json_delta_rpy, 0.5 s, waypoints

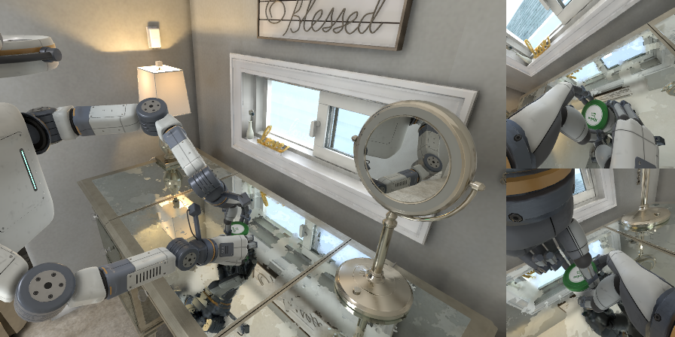R 556 166 17, 0 81 -59, 100 4 4, 54, tips 15 11 125, 23 81 125, 6 79 125, -10 43 56, -22 42 51. L 555 177 58, 1 -1 -100, -46 -89 0, 63, tips 15 -7 125, 23 -86 126, 6 -85 125, -10 -41 57, -21 -41 52. Camera 652 -512 602, -7 89 -45, 100 8 1

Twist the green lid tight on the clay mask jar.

{"right": {"position": {"x": -0.1, "y": -1.3, "z": -2.1}, "rotation": {"roll": -0.2, "pitch": 0.2, "yaw": 0.0}, "grip": 0.40, "thumb": {"thumb_x": 1.6, "thumb_y": 37.0, "thumb_z": -9.1}, "index": {"index_x": -1.5, "index_y": -20.3, "index_z": -3.5}, "middle": {"middle_x": -0.8, "middle_y": -18.7, "middle_z": -4.9}, "ring": {"ring_x": -0.3, "ring_y": 0.3, "ring_z": -0.5}, "little": {"little_x": 0.5, "little_y": 0.0, "little_z": 0.1}}, "left": {"position": {"x": 0.0, "y": 0.4, "z": -2.5}, "rotation": {"roll": 0.5, "pitch": 0.0, "yaw": -49.6}, "grip": 0.51, "thumb": {"thumb_x": 2.6, "thumb_y": -42.8, "thumb_z": -10.1}, "index": {"index_x": -1.3, "index_y": 20.2, "index_z": -3.1}, "middle": {"middle_x": 0.9, "middle_y": 20.4, "middle_z": -5.0}, "ring": {"ring_x": -0.6, "ring_y": -2.7, "ring_z": -1.8}, "little": {"little_x": -0.2, "little_y": -1.5, "little_z": -1.1}}}
